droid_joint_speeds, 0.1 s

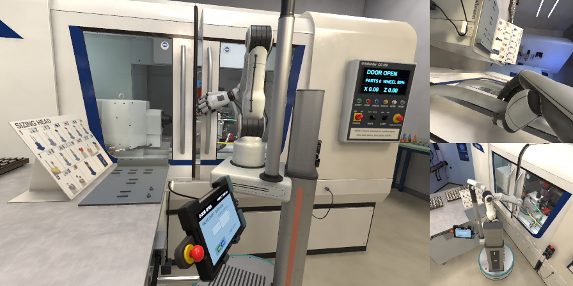R joints 71 -13 135 46 88 145, 415 -288 1192, 77 -39 -50, 45 89 0, 30, tips 22 41 177, 30 92 178, 5 92 178, -18 93 172, -39 96 155. Torso joints 581. Base. Camera -108 943 1273, 33 -92 -20, -94 -34 4

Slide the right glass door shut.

[-0.07, -0.01, 0.02, 0.06, -0.08, 0.04, 0.89, 0.000, 0.000, 0.000, 0.000, 0.000, 0.000, 0.000, 0.000, 0.000, 0.000, 0.000, 0.000, 0.000, 0.000, 0.000, 0.000, 0.000, 0.000, 0.00]
